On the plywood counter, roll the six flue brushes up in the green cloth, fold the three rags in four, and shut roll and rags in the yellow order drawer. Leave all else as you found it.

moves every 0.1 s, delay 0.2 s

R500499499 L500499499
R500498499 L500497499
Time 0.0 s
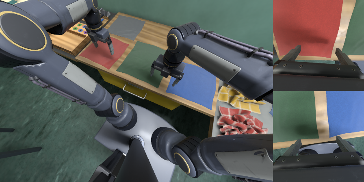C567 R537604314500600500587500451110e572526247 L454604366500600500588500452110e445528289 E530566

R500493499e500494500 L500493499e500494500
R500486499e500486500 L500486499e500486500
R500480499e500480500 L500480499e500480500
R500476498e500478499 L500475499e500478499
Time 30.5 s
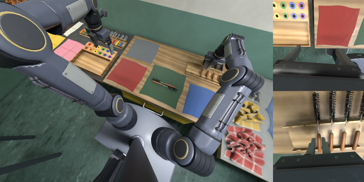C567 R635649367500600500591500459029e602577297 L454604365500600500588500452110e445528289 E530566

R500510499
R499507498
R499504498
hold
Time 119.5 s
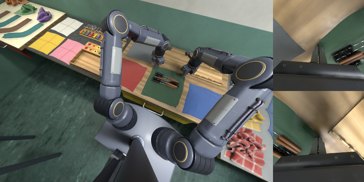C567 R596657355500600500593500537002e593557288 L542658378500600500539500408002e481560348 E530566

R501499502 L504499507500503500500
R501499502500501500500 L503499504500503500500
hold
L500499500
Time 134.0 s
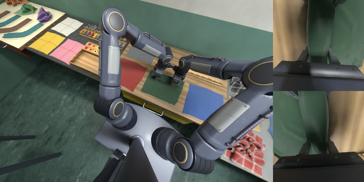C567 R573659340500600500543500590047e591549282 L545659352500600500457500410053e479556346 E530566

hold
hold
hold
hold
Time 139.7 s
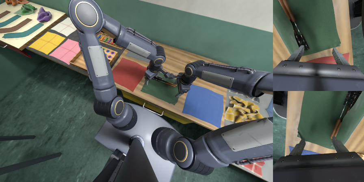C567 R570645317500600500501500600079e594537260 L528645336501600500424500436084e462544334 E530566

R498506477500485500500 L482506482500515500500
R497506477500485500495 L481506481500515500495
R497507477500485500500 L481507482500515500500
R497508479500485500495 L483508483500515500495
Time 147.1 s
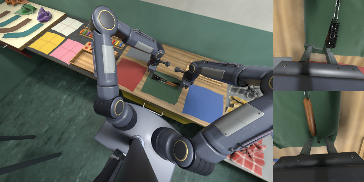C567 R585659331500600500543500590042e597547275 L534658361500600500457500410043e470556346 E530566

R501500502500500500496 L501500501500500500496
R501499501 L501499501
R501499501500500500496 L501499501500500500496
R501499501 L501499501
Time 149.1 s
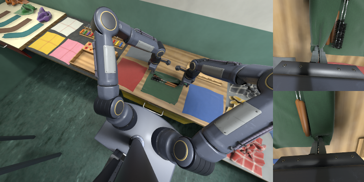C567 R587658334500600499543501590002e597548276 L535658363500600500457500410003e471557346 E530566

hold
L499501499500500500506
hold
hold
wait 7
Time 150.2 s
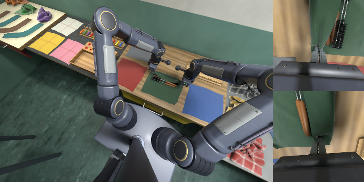C567 R587658334500600499543501590002e597548276 L535658363501600500457500410003e471557346 E530566

hold
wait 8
R499497499501500499497 L499498499500500500504
R499495499501500499504 L499495498
R500492498500500500500 L499492498
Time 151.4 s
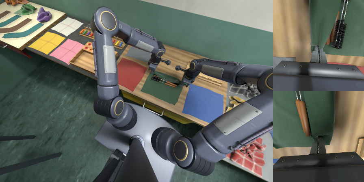C567 R587658334500600500543500590002e597548276 L535658363501600500457500410003e471556346 E530566

R500490498 L499490498
R499487498 L498487497
R498486496 L497486496
R497486494 L497486494
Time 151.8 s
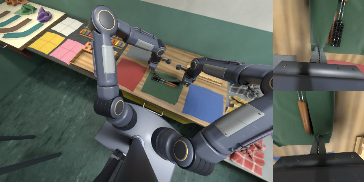C567 R586654334500600500543500590002e597546273 L534654363501600500457500410003e470554344 E530566

R497487492 L496487491
R496489490 L495488490
R495490489 L493490489
R495492489 L493492488e493495495
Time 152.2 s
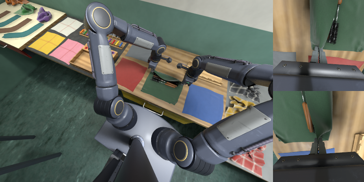C567 R585649331500600500543500590002e596543269 L533649360501600500457501410003e467551341 E530566

R495493489 L493494486e493496496
R494496487 L493495486
R494497487 L493498486
R494500487 L493500486
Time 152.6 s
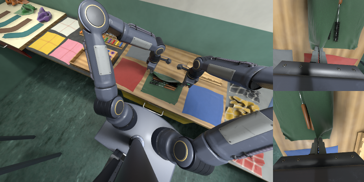C567 R583647326500600500543500590002e595540265 L530647355501600500457500410003e464548338 E530566

R494502487 L493502486
R494503488 L494503487
R496502490 L495503490
R497502492 L496503492
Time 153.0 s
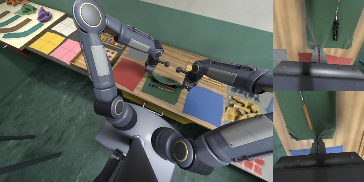C567 R581647321500600500543500590002e594539263 L528647349501600500457500410003e463546336 E530566

R498502494 L497502494
R498501496 L498500497
hold
hold
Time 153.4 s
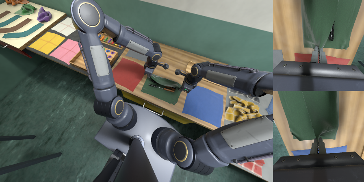C567 R580648319500600500543500590002e594538262 L526648347501600500457500410003e462545336 E530566

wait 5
R500500498 L499501497
R499501497 L498502496
R499503496 L497502494
R498504495 L496502494
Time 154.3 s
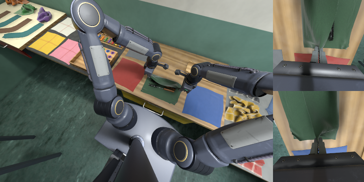C567 R580648319500600500543500590002e594538261 L526649347500600500457500410003e462545335 E530566

R498505495 L496504493
R498505495 L496505493
R498505496 L496505493
R499505495 L496505493
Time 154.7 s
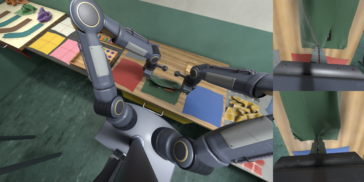C567 R579650317500600500543500590002e594538262 L525650344501600500457500410003e462545335 E530566

R499505496 L496505494
R499506496 L497505495
R499505497 L498505496
R499503498 L498504496
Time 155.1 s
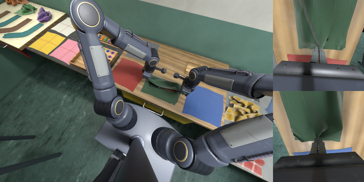C567 R579653316500600500543500590002e594539263 L523653342501600500457500410003e462545335 E530566

R499501499
hold
hold
R499500497 L499499498
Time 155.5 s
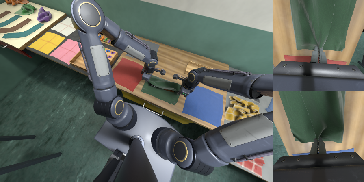C567 R579654315500600500543500590002e594539263 L523654341501600500457500410003e462545335 E530566

R499500496 L499500497
R498500494 L498501496
R497500493 L497501495
R497501493 L497501495
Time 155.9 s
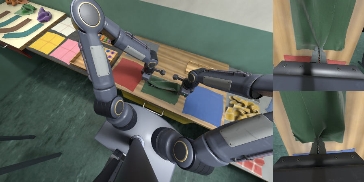C567 R578654314500600500543500590002e594538263 L523654340501600500457500410003e462545335 E530566

R497502493 L497502495
R498504494 L497504496
R499505495 L497505496
R499505496 L498504496
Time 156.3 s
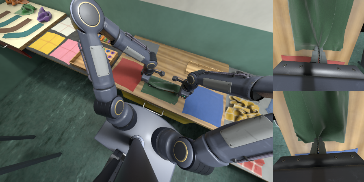C567 R577655312500600500543500590002e594538262 L521655339501600500457500410003e462545335 E530566

R499503496 L499503497
R499501498 L499501498
R499500499
hold
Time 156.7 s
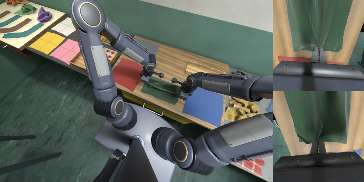C567 R577657310500600500543500590002e594538263 L521657338501600500457500410003e463545335 E530566

hold
hold
hold
hold
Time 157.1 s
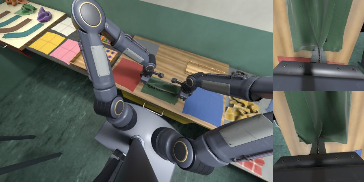C567 R577657310500600500543500590002e594538263 L521657337501600500457500410003e463545335 E530566

R500500499500500500516 L500500499500500500516
hold
hold
hold
hold
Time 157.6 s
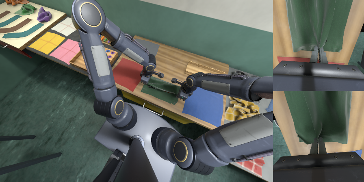C567 R577657310500600500543500590017e594538263 L521657337501600500457500410019e463545335 E530566

hold
hold
hold
hold
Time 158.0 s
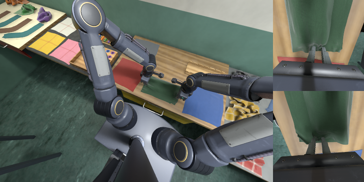C567 R577657310500600500543500590018e594538263 L521657337501600500457500410019e463545335 E530566

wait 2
R499498498 L499498498
R498497496 L498497496
R497496494 L497497494
R496496492 L496496492
R495494491 L495494490
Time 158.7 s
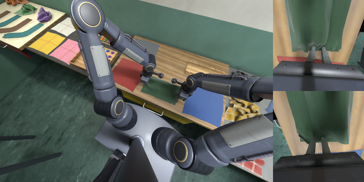C567 R576657309500600500543500590018e593538262 L520656336501600500457500410019e462544334 E530566

R495492490 L495491490
R497488492 L496488492
R498485495 L498486496
R499485498 L500485498
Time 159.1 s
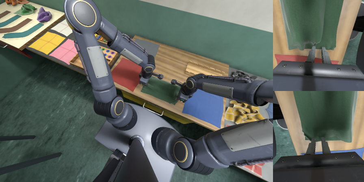C567 R575653306500600500543500590018e592535258 L518653333501600500457500410019e460542331 E530566

R499486499 L500485499
R500487499 L500487499
R500489499 L500490499
L499494499
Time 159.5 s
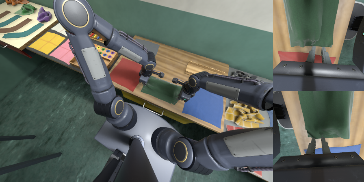C567 R574647306500600500543500590018e592534253 L519647333501600500457500410019e458539326 E530566

R500498500
hold
hold
R498500504500500500540 L505500501500500500540
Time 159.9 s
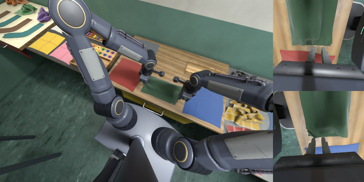C567 R575646306500600500543500590018e592533252 L518646333501600500457500410019e457538325 E530566

R497500510500500500540 L511500502500500500540
R496500515500500500540 L516500503500500500540
R495499517500500500540 L517500503500500500540
R494499519501500500540 L518500504500500500540
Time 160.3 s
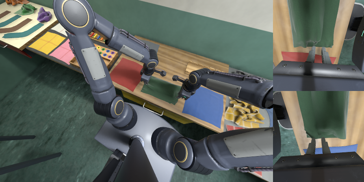C567 R574646309500600499543501590032e592534255 L522646334500600500457500410027e460540328 E530566

R495500519501500500540 L519500504500500500540
R495500518500500500536 L518500503500500500540
R495500519 L519500503501500500540
R494500519 L518500504
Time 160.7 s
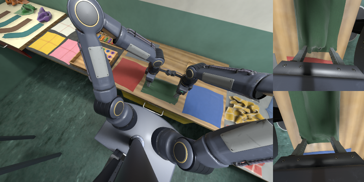C567 R571646317500600500543500590089e591536261 L530646335500600499457500410084e466543333 E530566

R495501518 L517501504e513510511
R495505515 L515505502
R495510510 L512510501
R496512505 L508512499
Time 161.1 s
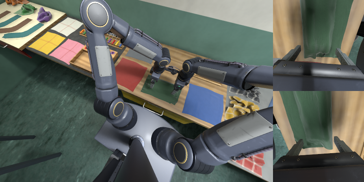C567 R569647325500600499543501590097e590539268 L537647337500600500457500410110e471546337 E530566

R497511502 L504511498
R498508500 L501509498
R498506500 L500506499
hold
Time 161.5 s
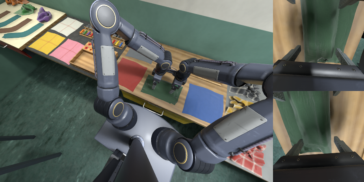C567 R568652327500600500543501590097e589541272 L540652337500600500457500410110e475549339 E530566

R499501499 L500500499
hold
hold
R500501499 L500502499
R500504499 L500504499
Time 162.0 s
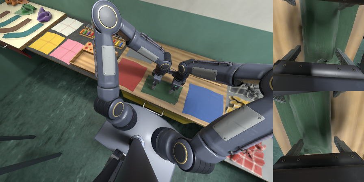C567 R568653327500600500543500590097e589542273 L540653337500600500457500410110e476549339 E530566

R500507499 L500506499
R500508499 L500508499
R500508499 L499508499
R500507499 L499507500
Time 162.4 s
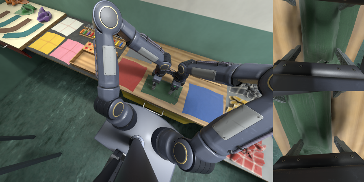C567 R568655327500600500543500590097e589543275 L540655337500600500457500410110e477550340 E530566

R499506499 L500506500
R499504499 L500505499
R500502499
hold
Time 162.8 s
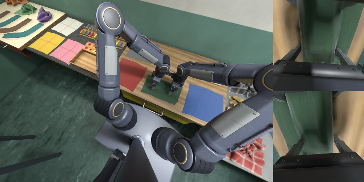C567 R567658327500600500543500590097e589544276 L540658337500600500457500410110e478551341 E530566

hold
hold
hold
hold
R499499499500500500495 L500499499500500500495
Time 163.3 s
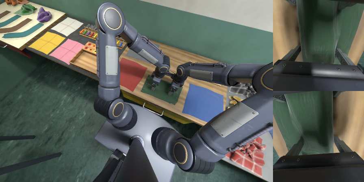C567 R568659327500600500543500590097e589544276 L540659337500600500457500410110e478551341 E530566

hold
hold
R500500499501500500495
L500500500500500500505
R500499499500500500495 L500500500500500500505
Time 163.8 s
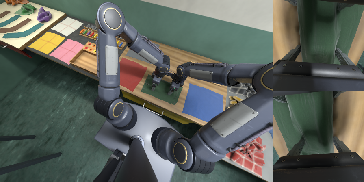C567 R567659327500600500543500590087e589544276 L540659337500600500457500410105e478551341 E530566

L499499499500500500505
R499500500500500500495 L499499499500500500505
L500499499500500500505
R500499499500500500495 L500500499500500500505
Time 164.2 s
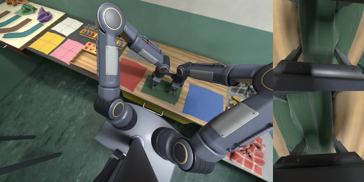C567 R567659327500600500543500590077e589544276 L540659337500600500457500410095e478551341 E530566

R500499499 L500500499500500500505
R500499499500500500497 L499499499500500500505
L500499499500500500505
L500499499500500500505
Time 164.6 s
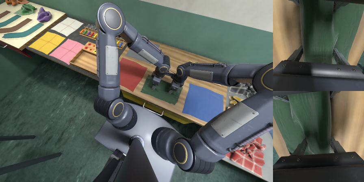C567 R567659327500600500543500590069e589544276 L540659337500600500457500410085e478551342 E530566

L500500499500500500505
hold
hold
hold
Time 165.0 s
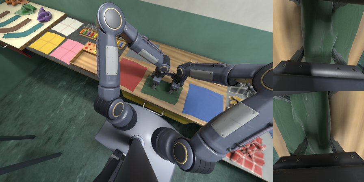C567 R568659327500600500543500590069e589544276 L540659337500600500457500410080e478551342 E530566

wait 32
L500499500
R500500501 L500499501
R501500501 L501499502
R501499501 L501499502
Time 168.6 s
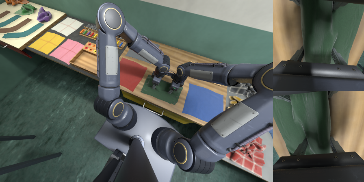C567 R568659327500600500543500590069e589544276 L540659337500600500457500410079e478551342 E530566

R501499501 L501499502
R501499502 L501500502
R501500502 L501500502
L501500502
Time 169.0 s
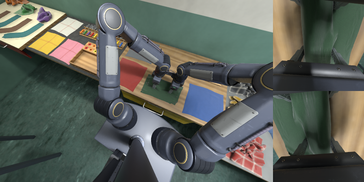C567 R568659328500600500543500590069e589544277 L540659338500600500457500410079e478552342 E530566

R501499501 L501499502
R501499502 L501499502
hold
L500500501
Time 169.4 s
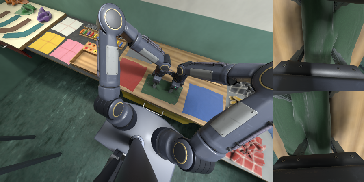C567 R569659329500600500543500590069e590545277 L541659340500600500457500410079e479552342 E530566

hold
hold
hold
hold
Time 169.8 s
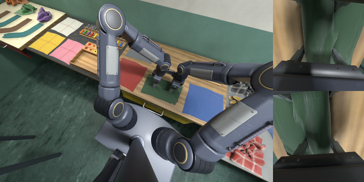C567 R569659329500600500543500590069e590545277 L541659340500600500457500410080e479552343 E530566

hold
R500499500500500500495 L500499499500500500495
hold
R500500499
L500499499500500500495
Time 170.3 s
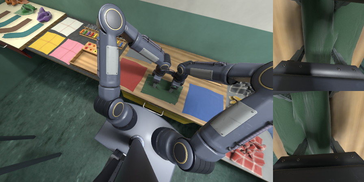C567 R569658329500600500543500590069e590545277 L541659340500600500457500410074e479552343 E530566

R500500499500500500495
L499500499500500500495
R500499500501500499495
R499499499500500499495 L500499499501500500495
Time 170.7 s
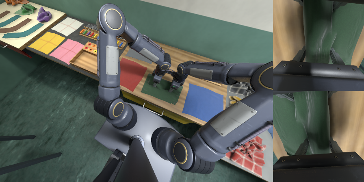C567 R569659329499600500543501590059e590545277 L541659340500600500457500410065e479553343 E530566

R499499499500500500495 L500499499
R500499499500500500495 L500499499500500500495
R500499499500500500495
R500499499500500500495 L500500499500500500495
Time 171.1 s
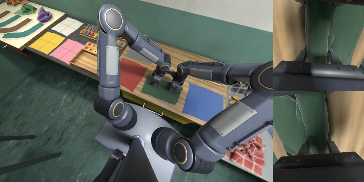C567 R569659329500600500543500590049e589545277 L541659340500600500457500410055e479552342 E530566

R500500499500500500495
L499499499500500500495
R500499500501501500495 L499499498
L499499498500501500495
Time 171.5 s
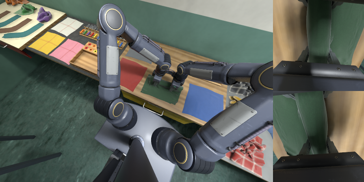C567 R569659329500600499542500591045e589545277 L541659340500600500457500409051e479552342 E530566

hold
R501500502 L500500500
R501500503 L501500501
R501499503 L501499501
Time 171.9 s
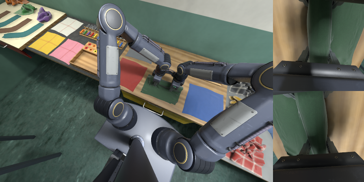C567 R569659329500600500543500590045e589545277 L541659341500600500457500410051e479552343 E530566

R501499503 L501499501
R501500503 L501499501
R501500503 L501500501
R501499502 L501499501
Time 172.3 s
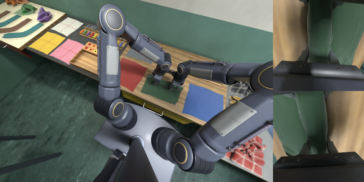C567 R569659330500600500543500590045e590545278 L542659342500600500457500410051e479553343 E530566

R502499503500500500505 L501499501
L501499501
R501500503 L501500502
R501500502 L501499502
